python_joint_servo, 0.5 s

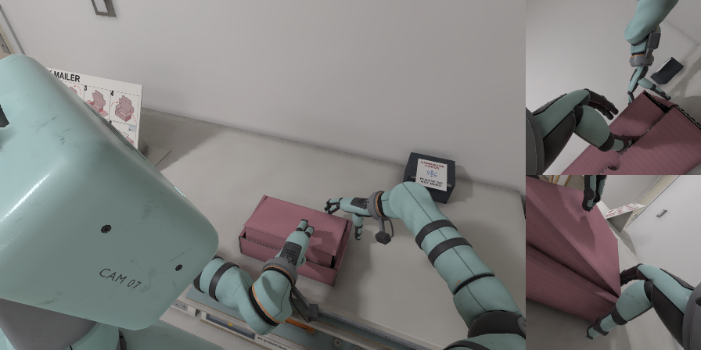R joints 59 48 -47 77 117 -63 -32, 584 -144 43, 5 17 -98, 32 93 17, 81, tips 13 -8 104, 18 86 105, 3 86 105. L joints 59 9 -76 107 15 -130 130, 455 -85 97, 68 -1 -73, -73 1 -68, 41, tips 13 -11 104, 18 -65 106, 4 -65 105. Torso joints 213. Base. Camera 19 -184 691, 68 30 -67, 38 -92 -3
right.servo_j([1.028, 0.840, -0.824, 1.347, 2.048, -1.099, -0.550])
right.gripper.move(0.081)
right.move_thumb(0.013, -0.008, 0.104)
right.move_index(0.018, 0.086, 0.105)
right.move_middle(0.003, 0.086, 0.105)
left.servo_j([1.034, 0.159, -1.333, 1.863, 0.269, -2.276, 2.266])
left.gripper.move(0.041)
left.move_thumb(0.013, -0.011, 0.104)
left.move_index(0.018, -0.065, 0.106)
left.move_middle(0.004, -0.065, 0.105)
torso.move(0.213)
base.move(0.000, 0.000, 0.000)

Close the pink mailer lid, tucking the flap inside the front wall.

right.servo_j([1.026, 0.841, -0.824, 1.350, 2.047, -1.102, -0.556])
right.move_thumb(0.013, -0.007, 0.104)
right.move_index(0.020, 0.084, 0.106)
left.servo_j([1.037, 0.160, -1.334, 1.859, 0.267, -2.274, 2.267])
left.gripper.move(0.025)
left.move_thumb(0.013, -0.017, 0.104)
left.move_index(0.018, -0.065, 0.105)
left.move_middle(0.004, -0.065, 0.106)
